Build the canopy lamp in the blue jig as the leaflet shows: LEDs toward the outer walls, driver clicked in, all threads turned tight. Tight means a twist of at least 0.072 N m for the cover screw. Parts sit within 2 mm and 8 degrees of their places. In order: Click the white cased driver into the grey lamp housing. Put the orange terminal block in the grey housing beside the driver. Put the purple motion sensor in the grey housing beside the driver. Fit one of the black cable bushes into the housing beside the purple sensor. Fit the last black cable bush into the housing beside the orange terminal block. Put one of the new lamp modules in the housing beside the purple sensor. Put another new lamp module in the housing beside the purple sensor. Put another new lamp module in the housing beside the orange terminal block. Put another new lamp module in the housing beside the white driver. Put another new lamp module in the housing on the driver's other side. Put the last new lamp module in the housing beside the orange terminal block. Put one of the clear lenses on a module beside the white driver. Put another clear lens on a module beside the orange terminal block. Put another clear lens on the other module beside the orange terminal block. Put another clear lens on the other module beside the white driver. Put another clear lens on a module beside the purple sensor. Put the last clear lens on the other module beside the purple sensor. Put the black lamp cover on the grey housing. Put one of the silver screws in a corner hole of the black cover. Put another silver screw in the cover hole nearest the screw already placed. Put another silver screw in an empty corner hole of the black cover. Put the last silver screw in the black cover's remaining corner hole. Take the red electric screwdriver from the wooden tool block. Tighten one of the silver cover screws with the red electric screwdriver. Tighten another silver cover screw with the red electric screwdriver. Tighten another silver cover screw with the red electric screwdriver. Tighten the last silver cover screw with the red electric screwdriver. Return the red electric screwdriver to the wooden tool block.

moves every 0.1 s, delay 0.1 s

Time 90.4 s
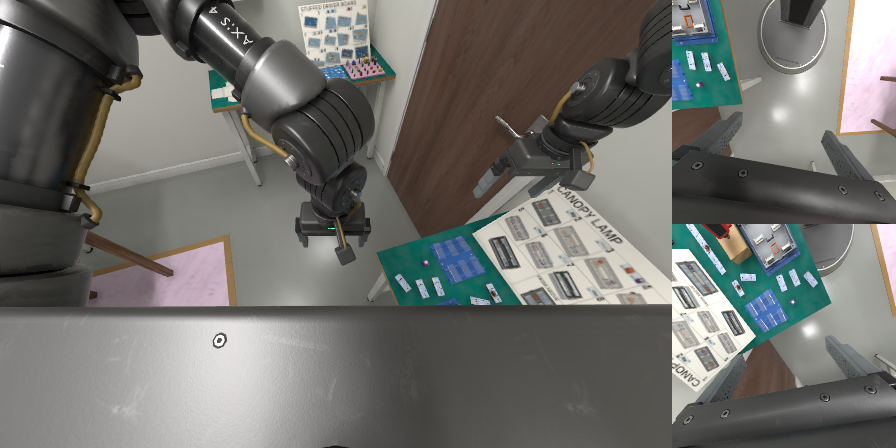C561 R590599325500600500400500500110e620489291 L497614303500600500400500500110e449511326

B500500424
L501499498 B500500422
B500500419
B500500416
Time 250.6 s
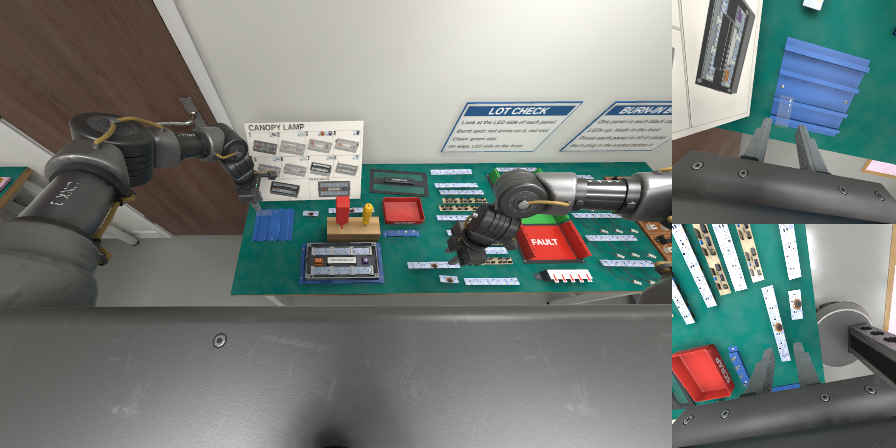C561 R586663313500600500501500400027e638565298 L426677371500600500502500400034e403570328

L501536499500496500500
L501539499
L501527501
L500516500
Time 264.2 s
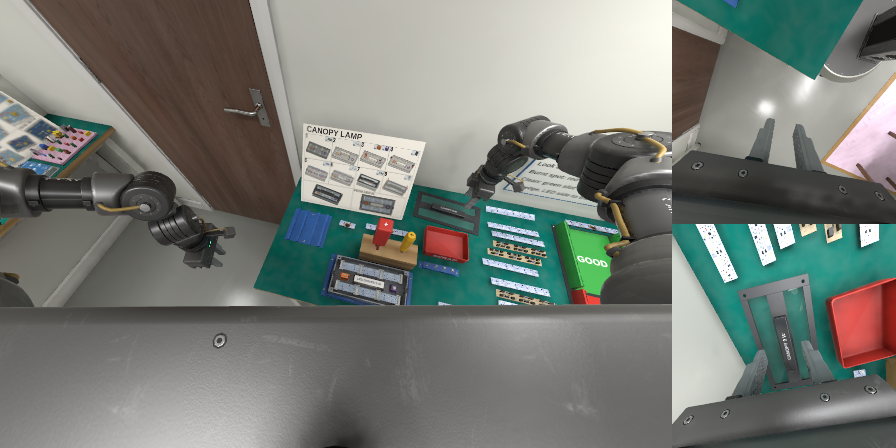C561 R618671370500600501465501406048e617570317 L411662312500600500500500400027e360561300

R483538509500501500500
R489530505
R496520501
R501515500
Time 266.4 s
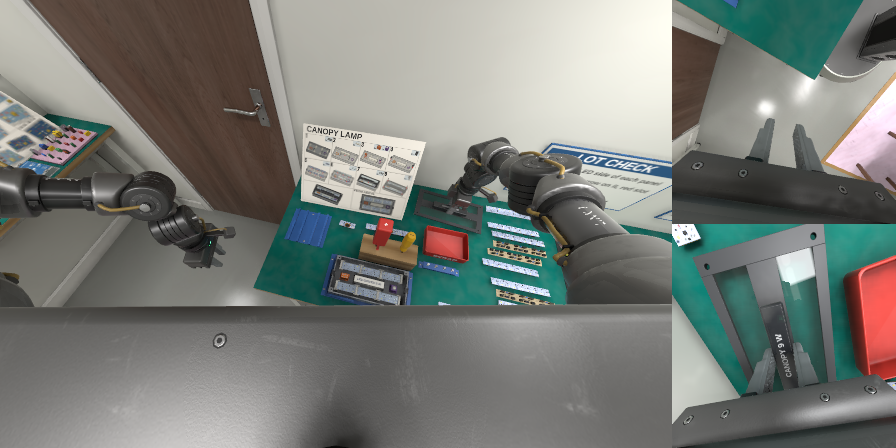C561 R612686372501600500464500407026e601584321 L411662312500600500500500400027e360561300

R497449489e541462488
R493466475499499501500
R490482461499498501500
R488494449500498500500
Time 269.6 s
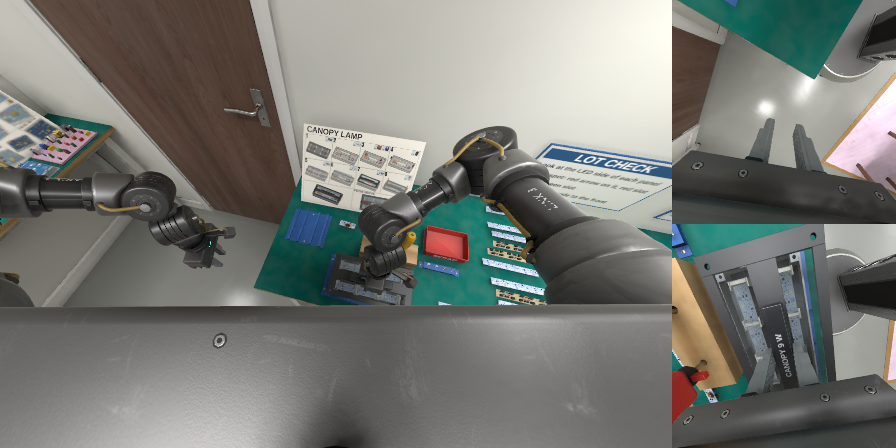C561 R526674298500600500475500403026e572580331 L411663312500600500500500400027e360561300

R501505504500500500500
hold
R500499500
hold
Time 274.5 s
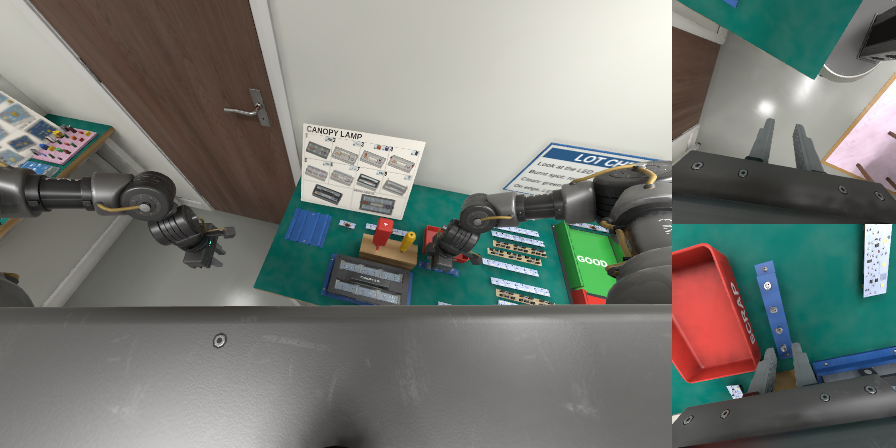C561 R580689317500600500475500403023e625577308 L411662312500600500500500400027e360561300

hold
hold
hold
R500500500500500500477
hold
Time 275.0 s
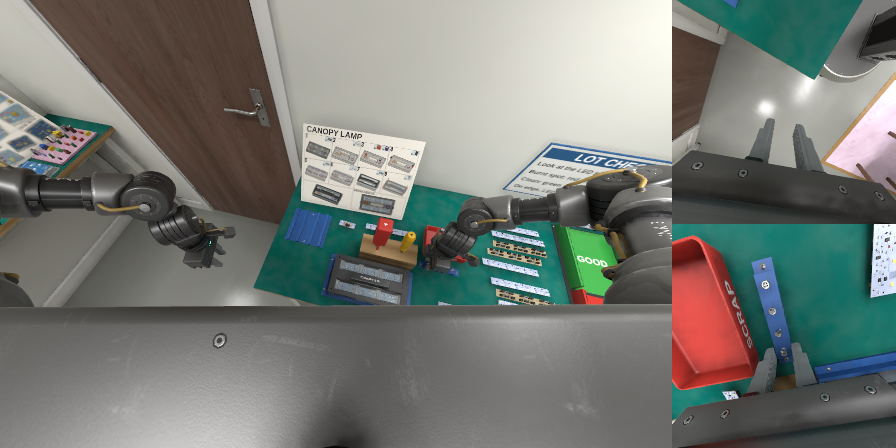C561 R580691317500600500475500403023e625579307 L411662312500600500501500400027e360561300

R500500500
hold
hold
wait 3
R500492500
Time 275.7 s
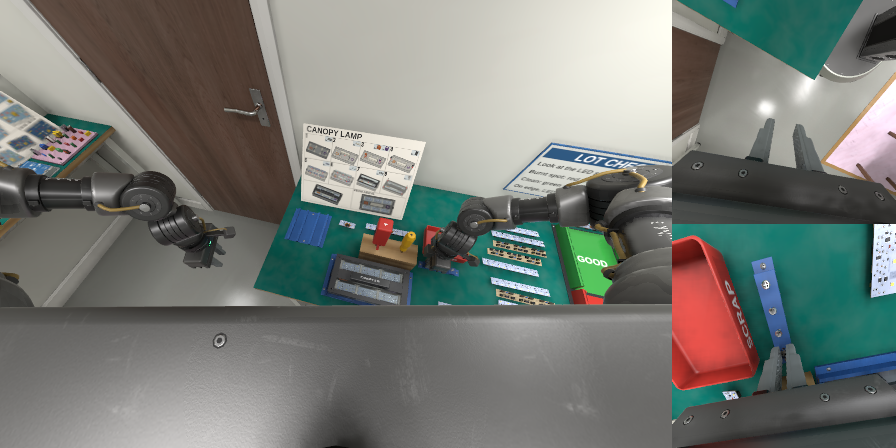C561 R580691317500600500475500403008e625579307 L411662312500600500501500400027e360561300

R500483499
R496471495500497500500e505481503
R492465490500491500500e504478505
R486470482500478500500e498484507
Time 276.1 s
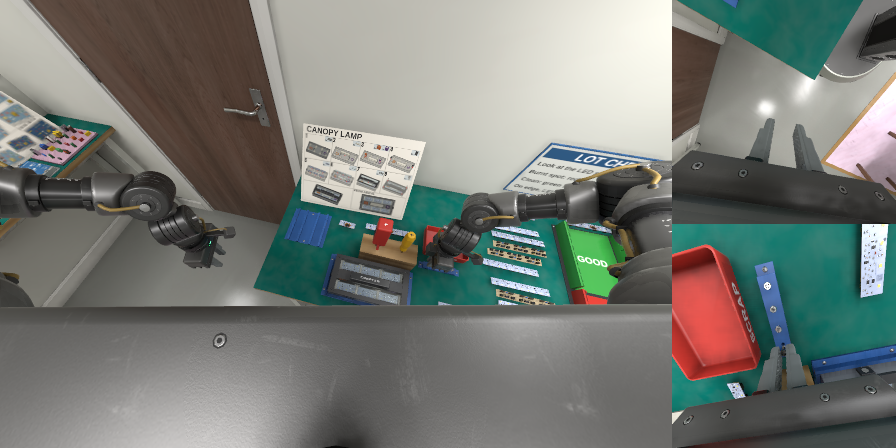C561 R579684316500600500477500403008e626575307 L411662312500600500501500400027e360561300

R480482474500466500500e491494510
R476490469499460500500
R474493467499459500500
R474494466500459499500e477517513
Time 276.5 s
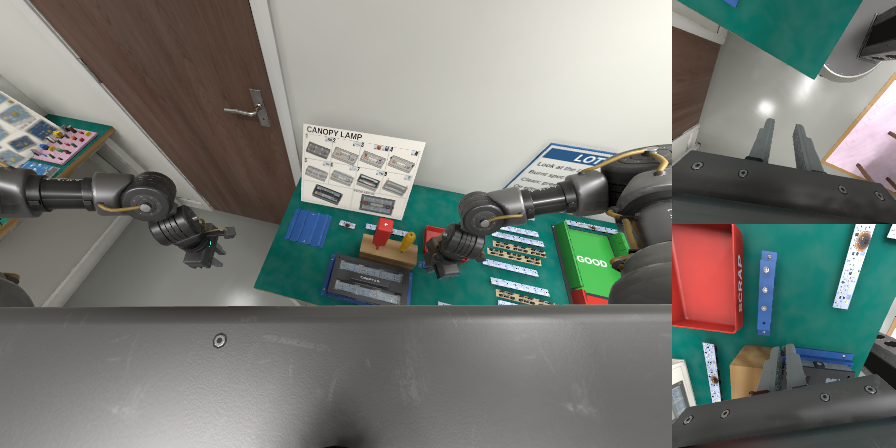C561 R572675307500600500518500402008e624571311 L411663312500600500501500400027e360562300

R474494466500459500500e473520512
R473493466500459500500e466519516
R474493467500459500500e457516520
R475496468500458500500
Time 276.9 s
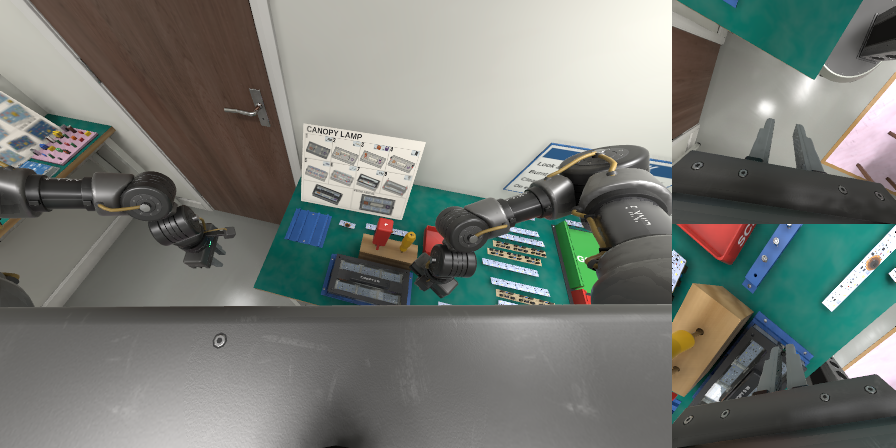C561 R561673293500600500569500428008e613578317 L411662312500600500500500400027e360561300

R477499472500461500500
R484505479500474499500
R491511488500487499500
R497517494
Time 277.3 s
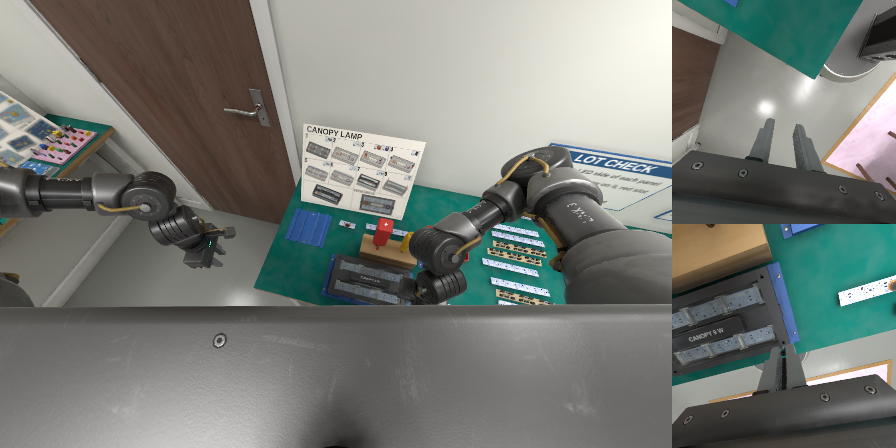C561 R553672282500600500596500472008e595585323 L411663312500600500501500400027e360561300

R499518498
R500513499
R500505500500500501500
hold
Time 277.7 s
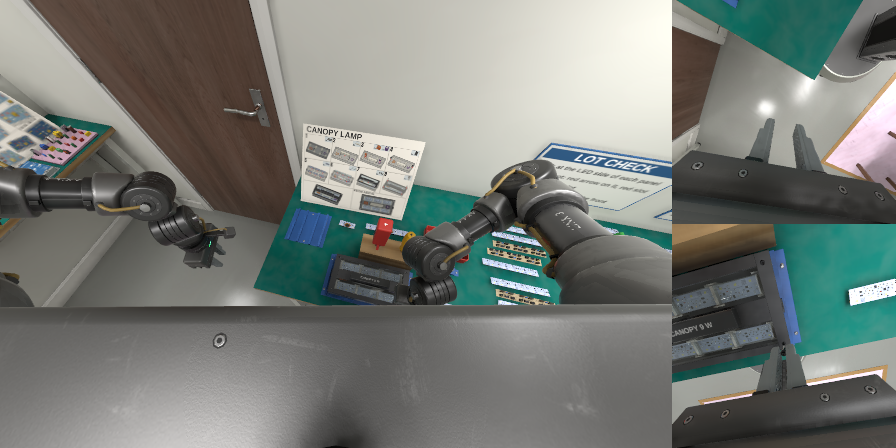C561 R551679280501600500597499475008e594591320 L411662312500600500500500400027e360561300

hold
R500500500
hold
hold
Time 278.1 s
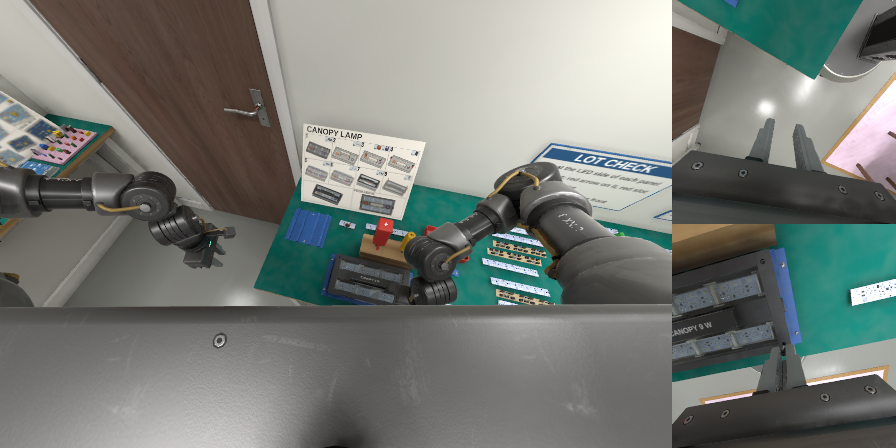C561 R551679280500600500597500475008e596591320 L411663312500600500501500400027e360561300

R500503500
R500507500
R500508500
R500507500
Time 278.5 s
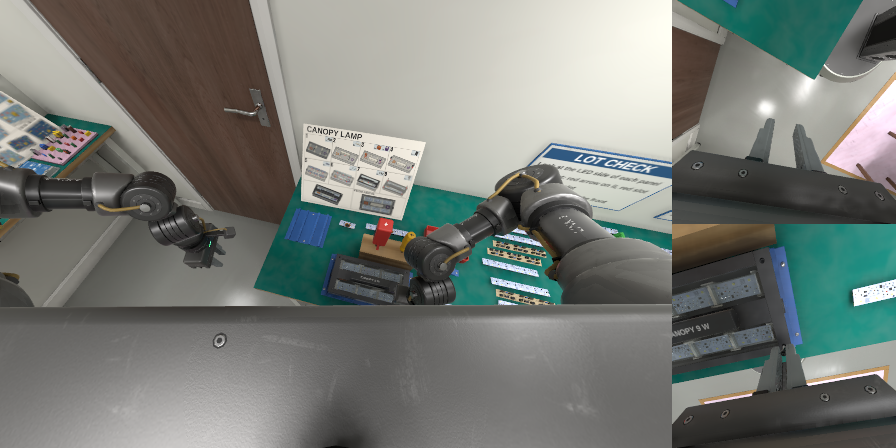C561 R551681280500600500597500475008e597592319 L411663312500600500501500400027e360561300

R500507499
R501507500
hold
R500502500
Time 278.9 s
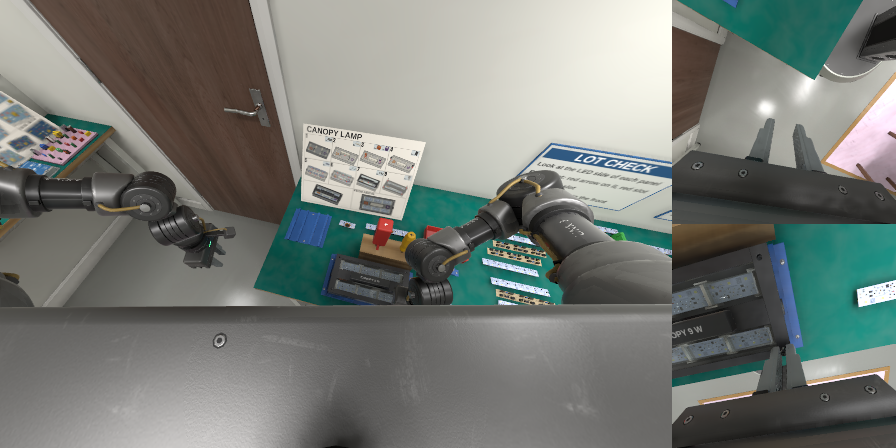C561 R551683280500600500597500475008e598594317 L411663312500600500501500400027e360561300

hold
R500500500
hold
R500500500
R500502500
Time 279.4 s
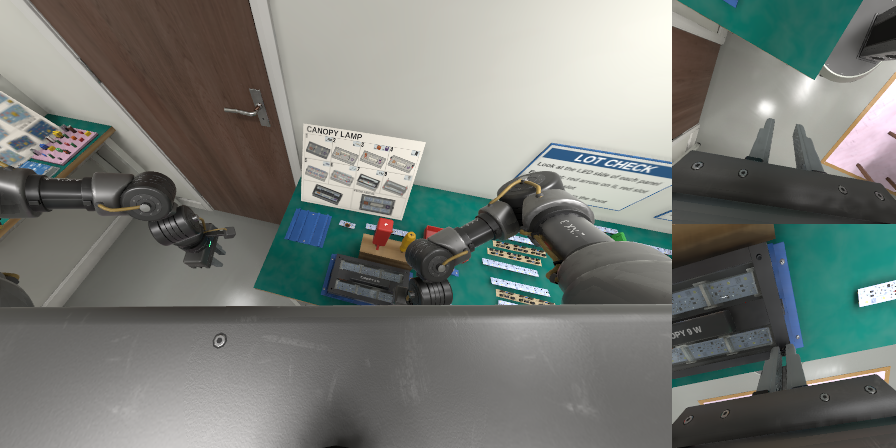C561 R551684280500600500597500475008e599594317 L411663312500600500501500400027e360561300

R500503500500500500513
hold
hold
hold
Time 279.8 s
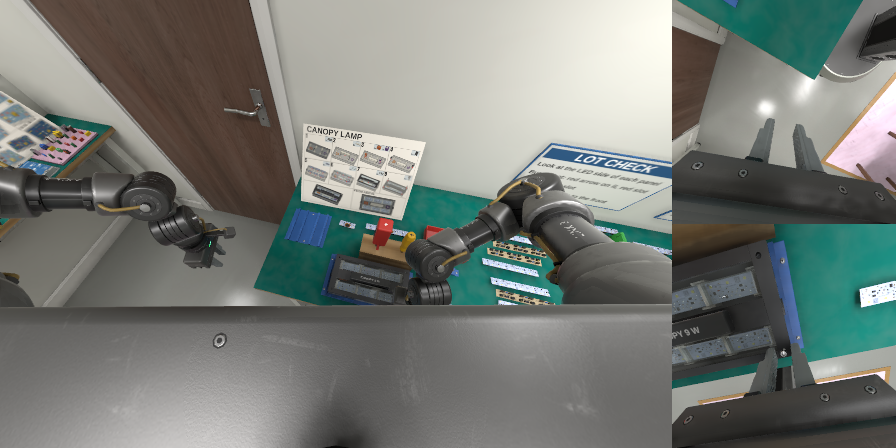C561 R551684280500600500597500475021e599594316 L411663312500600500500500400027e360561300

R500493500
R500480500
R506477507500509500500
R518487518500524499503e527477501
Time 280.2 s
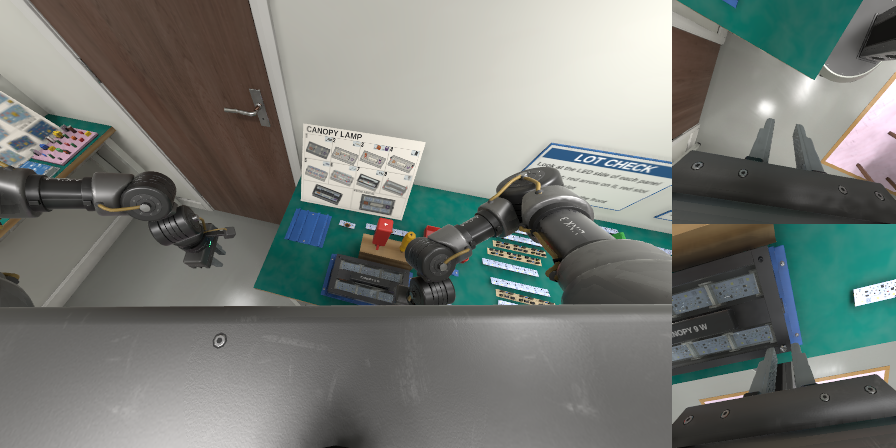C561 R551679281499600500597501474021e598592318 L411663312500600500501500400027e360561300

R529497527500536499500e547477488
R533501531500540500500e552477481
R533502532500540501500e549478478
R532501532500541500500
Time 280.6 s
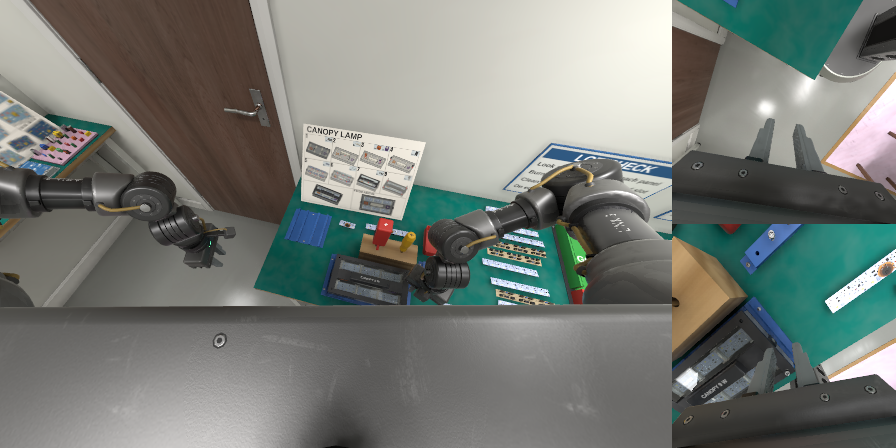C561 R562678291500600500573500432024e612583315 L411663312500600500501500400027e360562300

R531500532500541500500
R531501531500540500500
R532502531500540500500
R531501531501540500500
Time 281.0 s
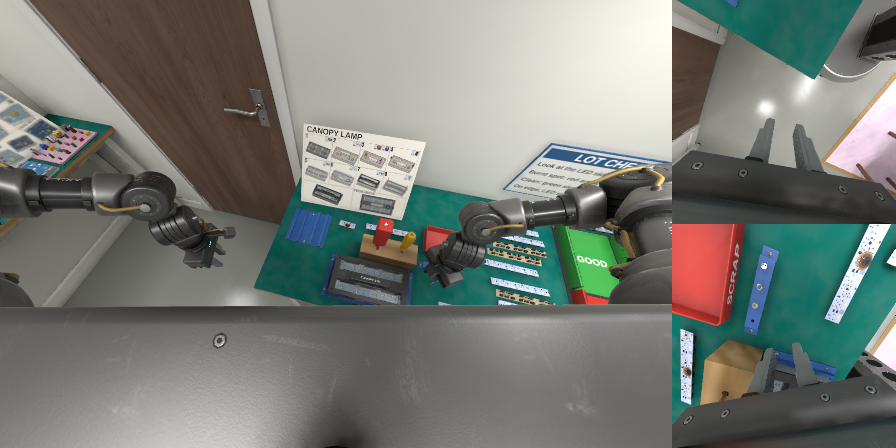C561 R576678304500600499523499403024e627576306 L411663312500600500500500400027e360561300

R528502528501535500500
R522504521500527500500
R512505513500516500500e503497498
R505504506500508500500
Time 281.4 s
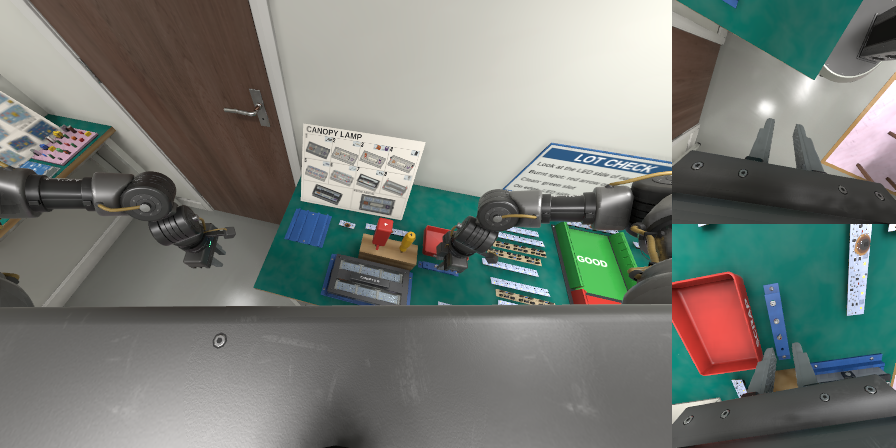C561 R586680314500600500479500402024e633573301 L411663312500600500501500400027e360561300

R501503502
hold
hold
hold
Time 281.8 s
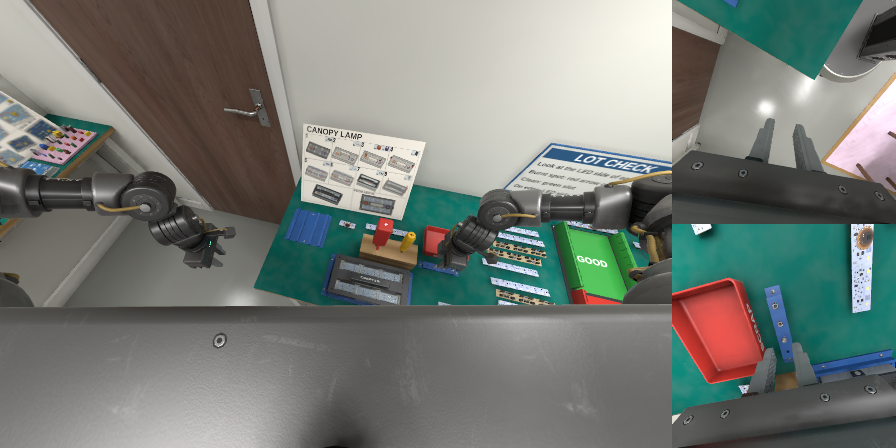C561 R587681315500600500475500403024e633573301 L411663312500600500501500400027e360561300

R501507499
R502516498
R502523498
R501523499
